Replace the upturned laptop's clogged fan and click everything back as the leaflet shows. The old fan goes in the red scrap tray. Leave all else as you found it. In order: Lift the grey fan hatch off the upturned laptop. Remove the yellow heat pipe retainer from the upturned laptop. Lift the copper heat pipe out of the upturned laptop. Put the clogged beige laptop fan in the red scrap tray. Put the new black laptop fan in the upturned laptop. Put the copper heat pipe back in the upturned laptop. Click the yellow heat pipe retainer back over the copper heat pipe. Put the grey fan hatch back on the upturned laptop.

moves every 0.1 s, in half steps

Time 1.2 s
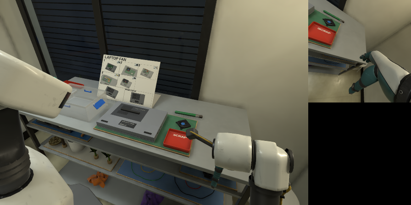C533 R557619331500600500565500576096t515488623i521606624m504606625r487607622l472604602e547629262

R497496500
Rm500498500
Ri498500500m500481499r500489501l500498501
Ri496500500m500456485r500458494l502476507
Ri495500500m502445462r502437467l506446496
Rm502459456r503449447l507439468
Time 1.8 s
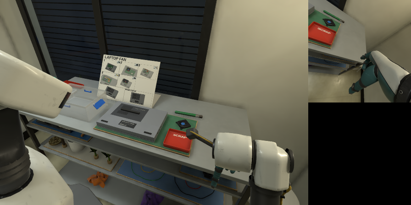C533 R557619331500600500565500576076t515488623i517605624m505553600r488551603l476563606e547629262

Ri498500500m502482469r502476456l505461455
Rl501489465
Rm500499493r500500496l500501484
Rr500500498l500501494
R497494500r500501496l501500497
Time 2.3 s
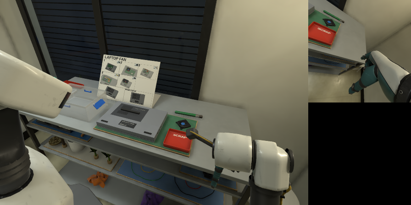C533 R557619331500600500565500576072t515488623i516605624m506544575r490539569l478539561e547629262

R496486499e498490496
R496474499501500499500r500500498e494478495
R496460499r500500499e490466493
R496454499e487458493
R497446500e486452498
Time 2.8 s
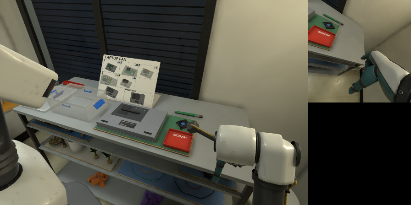C533 R557611331500600501565499576072t515488623i516605624m506543575r490540566l479539560e545624262

R497440500e487448502
R497438500e489448503
R497440500e490448502
R497446500e489450498
R497448500e488452495
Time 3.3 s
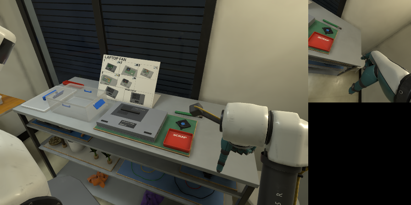C533 R557598330500600500565500576072t515488623i516605624m506543575r490540566l479539560e543612263

R497452500e487454493
R497450500e488454495
R497454500e490454493
R497448500e490452496
R497450500e491452495
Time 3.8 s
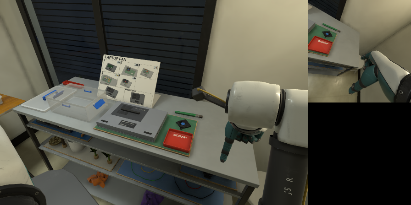C533 R557588330500600500565500576072t515488623i516605624m506543575r490540566l479539560e540601263

R497452500e491454495
R496456502e491456495
R496452502e493454496
R499450501e493452496
R499448501e493450496
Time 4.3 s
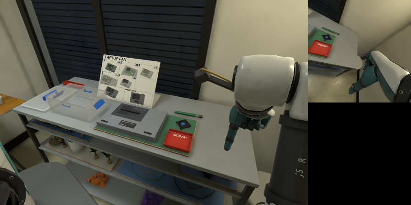C533 R557576331500600501565499576072t515488623i516605624m506543575r490540566l479539560e538590263

R497450500e494450495
R497452500e493452493
R497452500e494452495
R497450500e496452496
R496452502e496454496
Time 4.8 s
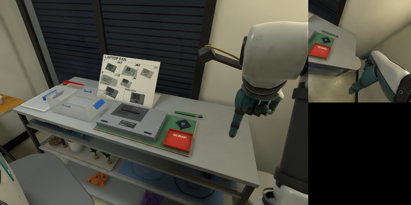C533 R557565331500600500565499576072t515488623i516605624m506543575r490540566l479539560e536579263

R497456500e496456493
R497454500e497454494
R497456500e497456494
R497456500e497456494
R497460500e496458493
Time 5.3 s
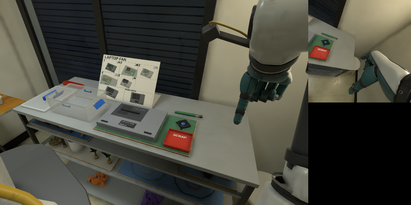C533 R557556331500600500565500576072t515488623i516605624m506543575r490540566l479539560e535569263

R497462500e495460490
R496472502e495466490
R496482502e497478492
R496492499499500501500
R496496499
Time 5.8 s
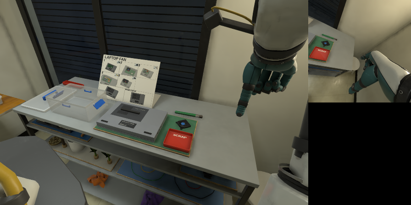C533 R557552331500600500565500576072t515488623i516605624m506543575r490540566l479539560e534563262

hold
hold
hold
hold
B501504506
B504512517
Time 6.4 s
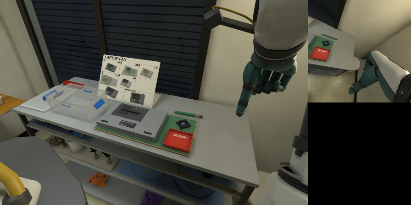C533 R557552331499600500564500576072t515488623i516605624m506543575r490540566l479539560e534563263

B507521530
B510530543
B512538555
B514545564
B515551571
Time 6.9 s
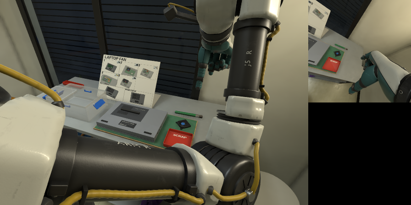C533 R537552366499600500551500586072t515488623i515605624m506543575r490540566l479539560e526563296

B516555577
B516557580
B516557581
B516555579
R498496496501500499500 B515552574
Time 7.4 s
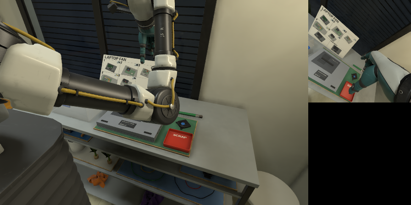C533 R490552417500600499526501597072t515488623i515605624m506543575r490540566l479539560e500563345

B514547568
B512540558
B511534548
B508525536
B505516523
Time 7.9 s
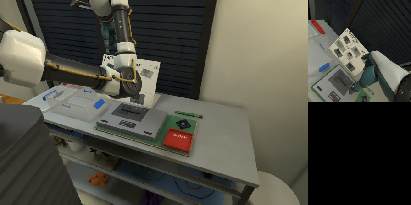C533 R453552441500600500507500600072t515488623i515605624m506543575r490540566l479539560e475563373

hold
hold
hold
hold
hold
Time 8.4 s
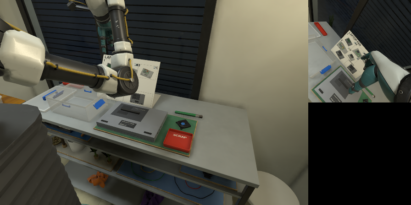C533 R449552444500600500505500600072t515488623i515605624m506543575r490540566l479539560e472563376

hold
hold
hold
hold
hold
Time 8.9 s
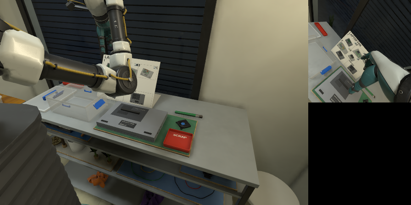C533 R447552444500600500505500600072t515488623i515605624m506543575r490540566l479539560e472563376

hold
Rt500501500i500499500
R496500499t500512501i500489501
R497502497t500512501i500488501
R497504497t500513499i500485495
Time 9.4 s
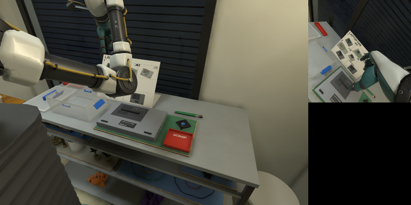C533 R448552444500600500505500600061t515495624i516598625m506543575r490540566l479539560e472563376

Rt500511493i500486487
Rt500513486i500486483
Rt501511485i501489488
Rt501512489i501490495
Rt501512494i501490499
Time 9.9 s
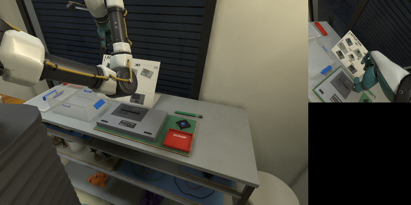C533 R448553444500600500505500600028t516516609i516574608m506543575r490540566l479539560e472564376

Ri501495500
R496492496t500503499i500496500
Ri500498500
R494492497t500499500
Rt501503500
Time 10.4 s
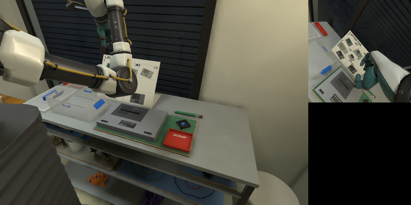C533 R447552444500600500505500600017t516523606i517568608m506543575r490540566l479539560e472563376

Rt501503500
Rt501504499i501495498m500500499r500501499l500500499
Rt499500500i500499500m501500500r500501500
R494498497t500505499i501494498m500500498r500500498l500500498
R490498499502500504500t500500501i500502501m500500501r500500501l500500501
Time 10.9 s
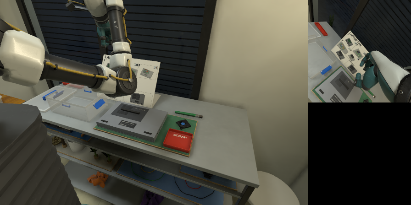C533 R447552444500600500505500600012t517527606i518565607m506543574r490540566l479539559e471563376

R483500501503500508500l500500501
R475502504503498514500r500500501
R465504505506498520500
R456506506507498525500
R446504505505500532500
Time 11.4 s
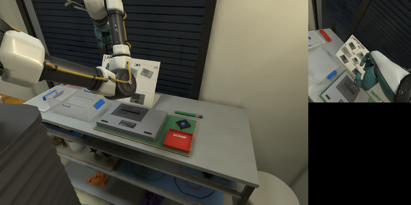C533 R441553446488599503504497600013t517527607i518567608m506543575r490540566l478539560e471566375

R439502504506500538500
R432500502504500545500
R428498501503500552500
R423492497501500561500
R421484494498502567500
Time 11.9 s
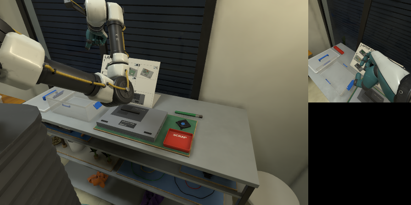C533 R424554447453588506505496600013t517527607i518567608m506543575r490540566l478539560e469571372

R422474490493504575500
R426464488489506582500
R434456488483508591500
R447448486479508596500
R463438487472508603500
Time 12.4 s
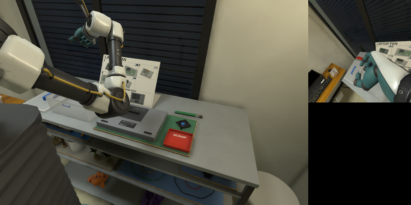C533 R407544444408540503508511599013t517527607i518567608m506543575r490540566l478539560e465579365

R481430491465508607500
R503426497461508612500
R526426502460506613500
R548428507460506616500
R571436512460506619500
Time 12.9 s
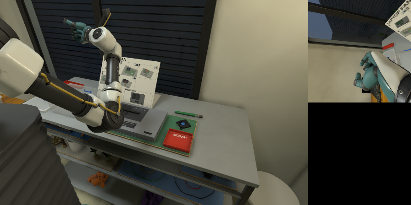C533 R408526444407464508493539592013t517527607i518567608m506543575r490540566l478539560e461587356

R588450517460506619500
R605470522459506620500
R618494526457504622500
R628524530456504623500
R630558531453504623500
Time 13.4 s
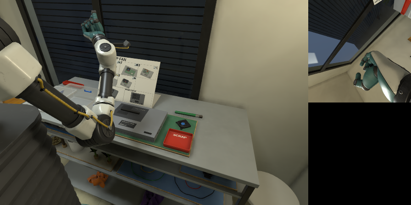C533 R434517450475410535453543577013t517527607i518567608m506543575r490540566l478539560e454593347

R626594532452506625500
R614626527450506623500
R597656522448506623500
R574676512446506619500
R554692501446508619500
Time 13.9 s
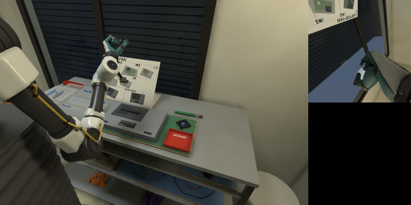C533 R465545458554448566427510568013t517527607i518567608m506543575r490540566l478539560e446599337

R529696492447510615500
R512692484447514612500
R501680479450518609500
R495654476455524601500
R494624478463528589500
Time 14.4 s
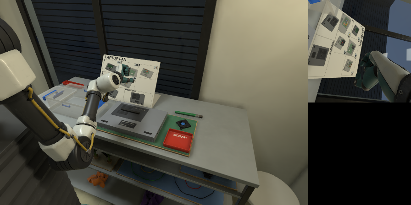C533 R471597454566545560445476580013t517527607i518567608m506543575r490540566l478539560e441601332

R494596480469530577500
R497578483473532567500
R499562483477534560500
R499552483478534553500
R499544483479534549500
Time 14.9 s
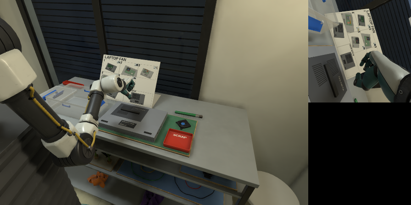C533 R470617449544583534479473594013t517527607i518567608m506543575r490540566l478539560e442600336

R498538485480534545500
R498534485483534539500
R498530485484532535500
R498524485485528530500
R497520486488526527500
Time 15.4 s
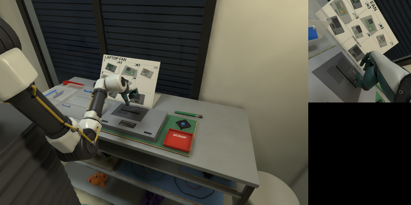C533 R469627445517598510515487598013t517527607i518567608m506543575r490540566l478539560e443599339

R497516489489524523500
R497514489491522519500
R497508492492518514500
R497506492492514512500
R497504494495510509500
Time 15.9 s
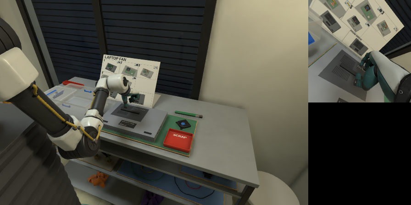C533 R468631442503600502531497595013t517527607i518567608m506543575r490540566l478539560e444599341

R498502496497506506500
hold
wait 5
R500498500
hold
hold
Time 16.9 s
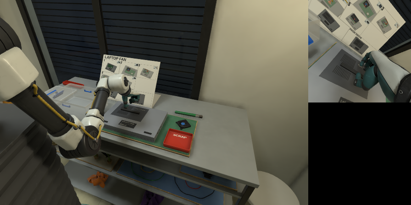C533 R468632442500600500535500594013t517527607i518567608m506543575r490540566l478539560e444599341

hold
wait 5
R497516500
R499534501
R499546501
R499540501
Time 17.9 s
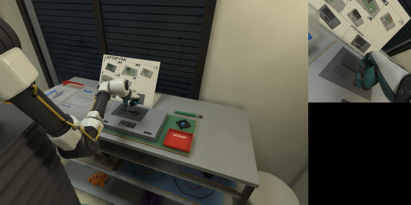C533 R469638442500600500535500594013t517527607i518567608m506543575r490540566l478539560e443599341

R497532500
R497522500
R497512500
hold
hold
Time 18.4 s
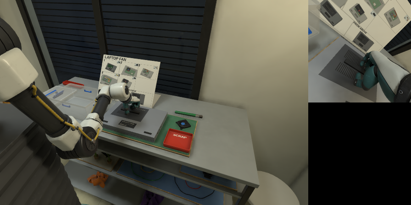C533 R468643442500600500535500594013t517527607i518567608m506543575r490540566l478539560e442599341

hold
Rt500505500i500495500
hold
Ri500495500
Rt500502500i500495500
Ri501495500
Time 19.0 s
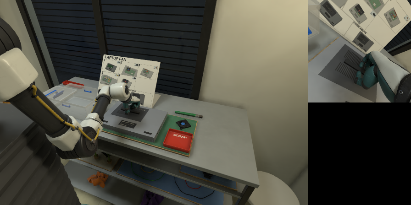C533 R468642442500600500535500594004t517532607i518561608m506543575r490540566l478539560e442599341

Rt500502500i501495500
Rt500503500i500500499
Rt500503500
Rt500503499
Rt501507496i502490496m500500498r500500499l501500499
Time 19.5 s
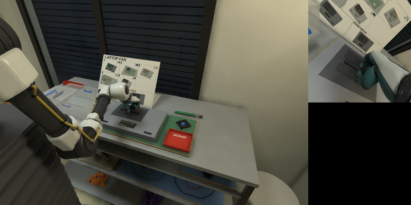C533 R468642442500600500535500594002t517535607i518560608m506543575r490540566l478539560e442599341

Rt502515490i504481489m500500497r500500497l501500497
Rt503521485i505476483m500500497
Rm500500497r500500497l501500497
Rt503523484i505476483m500500497r500500497l501500497
Rm500500497
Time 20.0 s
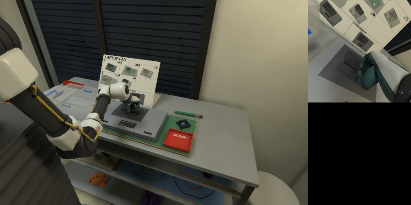C533 R469642442500600500535500594001t518536606i519559608m506543570r490540562l479539556e442599341

R499494499m500500497r500500497l500500498
R499492499i505476482m500500497r500500497l500500498
R499488499
R499484499m500500497r500501497l500501498
R499482499
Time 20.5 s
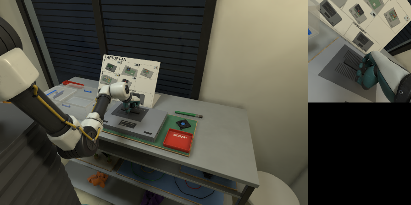C533 R469642442500600500535500594000t518535607i519558609m506543565r490540558l479540552e442599341

R499478499
Rm500501498r500501499l500501499
hold
hold
Rm500501499r499502499l500501499
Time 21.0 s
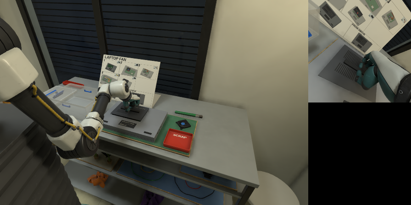C533 R469640442500600500535500594001t518535607i519558609m506544563r490541556l478541551e443599341

hold
R497490494t502519486i504480485
R497480486t501515489i503483488
R493476466t501512492i502486491
R491484442t501510493i502488492
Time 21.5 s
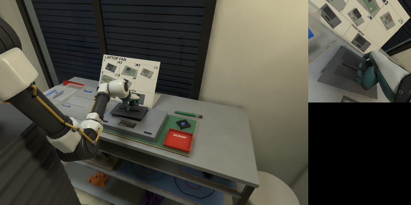C533 R468637440500600501535499594001t518535607i521558609m506545562r490543556l478542550e444599339

R489494418t501508495i500489493
R488498401i498491494
R488498399t501507496
R488498401i501492495
R489500418t502507497
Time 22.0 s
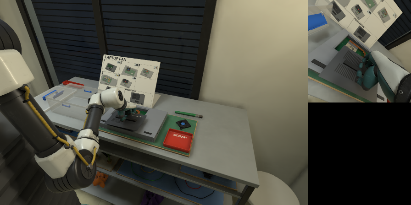C533 R466637417500600501535499594002t517534606i519558609m506545562r490543556l478542550e448599317

R491506439i501493496
R493506463t501506497
Rt501507496i501494496
hold
hold
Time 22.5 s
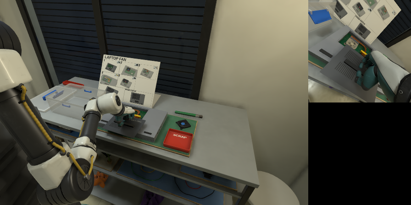C533 R465638410500600501535499594003t518534607i518557608m506545562r490543556l478542550e450597307

Ri501494497
hold
R499500501
hold
hold
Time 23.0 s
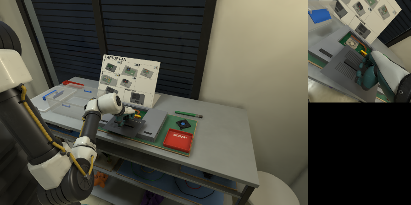C533 R465639410500600500535500594003t518534607i518557608m506545562r490543556l478542550e450597307

hold
R499498501499498501500
R499500501496496504500
R499500501495496506500
R497500503495496506500
R497498503496496504500
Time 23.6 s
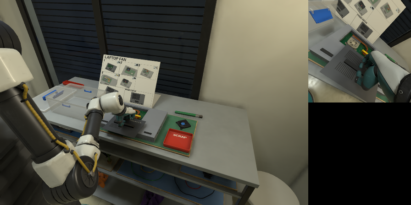C533 R465639410496600497532504595003t518534607i518557608m506545562r490543556l478542550e452596308

R497500503497494506500
R497500503497494506500
R500500503497496506500
R497500503496496504500
R499500501496496504500
